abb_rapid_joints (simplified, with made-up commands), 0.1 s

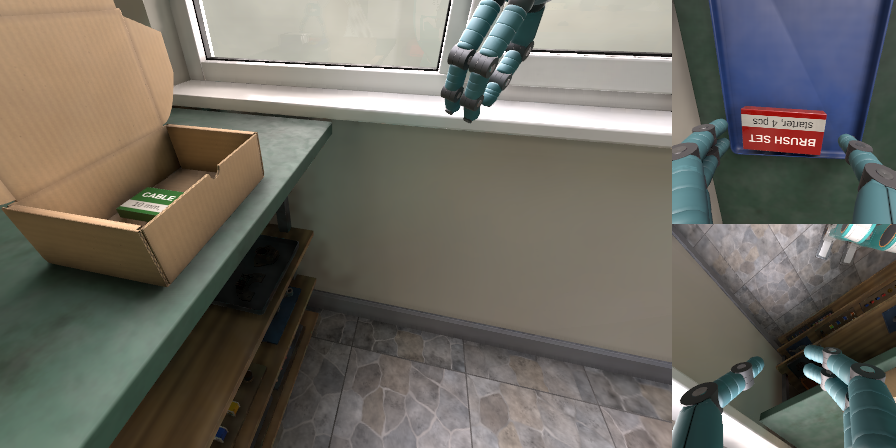R joints 52 86 -37 119 86 -83 -59, 420 -336 942, 15 5 -99, -27 96 1, 43, tips 0 -31 146, 12 30 147, -12 29 147. L joints 85 93 -112 73 116 -53 34, 400 637 840, 3 6 -100, -69 -72 -6, 121, tips 0 69 146, 12 -68 146, -12 -69 147. Torso joints 471. Base. Head -27 38. Camera 184 -39 1034, 70 -36 -62, -45 -89 0
T_ROB_R: MoveAbsJ [51.5,85.6,-37.0,118.8,85.9,-82.5,-59.5], v10, fine, tool0;
T_ROB_R: g_MoveTo 43.2;
T_ROB_R: Set_thumb [0.0,-30.7,145.8];
T_ROB_R: Set_index [11.5,29.9,146.5];
T_ROB_R: Set_middle [-11.5,29.2,147.0];
T_ROB_L: MoveAbsJ [84.9,93.5,-111.9,72.8,115.7,-53.1,33.6], v10, fine, tool0;
T_ROB_L: g_MoveTo 120.5;
T_ROB_L: Set_thumb [0.0,69.2,145.6];
T_ROB_L: Set_index [11.5,-68.4,146.4];
T_ROB_L: Set_middle [-11.5,-68.5,146.8];
Set_torso [470.6];
Set_base [0.0,0.0,0.0];
Set_head [-27.0,38.0];

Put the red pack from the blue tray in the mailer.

T_ROB_R: MoveAbsJ [51.5,85.7,-37.0,118.9,85.9,-82.5,-59.4], v10, fine, tool0;
T_ROB_R: Set_thumb [0.0,-30.8,145.7];
T_ROB_R: Set_index [11.5,30.0,146.5];
T_ROB_R: Set_middle [-11.5,29.4,147.0];
T_ROB_L: MoveAbsJ [82.4,92.5,-111.8,73.0,116.0,-49.5,33.8], v150, fine, tool0;
T_ROB_L: g_MoveTo 118.1;
T_ROB_L: Set_thumb [0.0,67.2,145.6];
T_ROB_L: Set_index [11.5,-66.4,146.4];
T_ROB_L: Set_middle [-11.5,-66.5,146.8];
Set_base [0.0,-0.3,0.0];
